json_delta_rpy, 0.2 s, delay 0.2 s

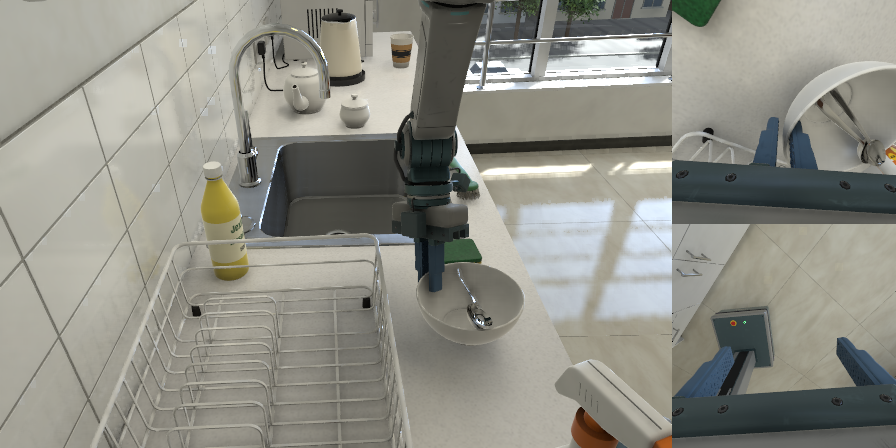R 451 -378 1277, 0 0 -100, 0 -100 0, 110. L 389 489 982, -29 26 -92, -95 3 30, 11. Camera 43 1000 1487, 61 -57 -55, -70 -71 -4

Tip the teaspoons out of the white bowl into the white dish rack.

{"left": {"position": {"x": 0.4, "y": 0.1, "z": 0.5}, "grip": 0.00}}
